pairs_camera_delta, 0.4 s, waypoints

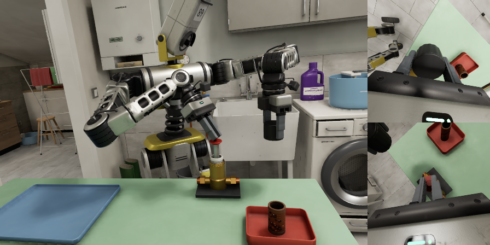R 99 38 782, 53 83 -16, -62 26 -74, 13. L 280 29 780, 9 96 27, 22 24 -95, 59. Base. Camera 443, -9 -96 -26

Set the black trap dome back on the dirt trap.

R: position x=+4 y=+44 z=+12 grip=-13 | L: position x=+0 y=+0 z=+0 rotation rx=+0.0 ry=+0.1 rz=+0.0 grip=-11 | base forward=+0 left=+0 turn_left=+0.0
